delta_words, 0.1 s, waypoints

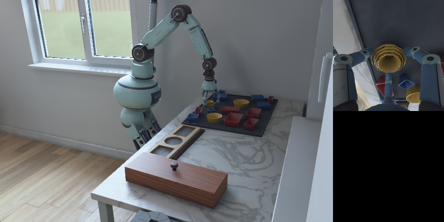R 247 655 1806, 0 100 0, 48 0 -88, 73, tips 0 -45 146, 38 22 146, -39 22 146. Base. Camera 700, -1 36 93, 100 4 0

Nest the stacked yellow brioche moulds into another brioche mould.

R up 32 near 3 close 15t500512498i484491496m515491497 B500500500
